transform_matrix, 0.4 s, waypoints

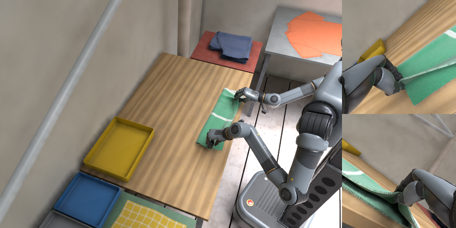R 513 -110 49, 68 18 -71, 68 18 71, 0, tips 17 37 124, 24 51 125, 6 49 125, -13 48 121. L 441 254 45, 5 2 -100, -96 -28 -5, 0, tips 17 -31 124, 24 -48 124, 6 -49 125, -13 -48 121. Base. Camera 77 1040 1234, 42 -51 -75, -77 -64 0
right matrix: -0.253 0.684 0.684 0.513 0.967 0.179 0.179 -0.110 0.000 0.707 -0.708 0.049; gripper: 0.000; thumb: 0.017 0.037 0.124; index: 0.024 0.051 0.125; middle: 0.006 0.049 0.125; ring: -0.013 0.048 0.121
left matrix: 0.279 -0.959 0.046 0.441 -0.960 -0.278 0.020 0.254 -0.006 -0.050 -0.999 0.045; gripper: 0.000; thumb: 0.017 -0.031 0.124; index: 0.024 -0.048 0.124; middle: 0.006 -0.049 0.125; ring: -0.013 -0.048 0.121
base: 0.000 0.000 0.000

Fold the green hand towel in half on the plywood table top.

right matrix: -0.246 0.769 0.590 0.526 0.969 0.198 0.145 -0.112 -0.005 0.607 -0.794 0.068; thumb: 0.021 0.068 0.111; index: 0.022 0.032 0.116; middle: 0.006 0.041 0.120
left matrix: 0.263 -0.954 0.146 0.448 -0.965 -0.258 0.048 0.252 -0.008 -0.153 -0.988 0.063; thumb: 0.020 -0.061 0.112; index: 0.023 -0.033 0.117; middle: 0.006 -0.040 0.120
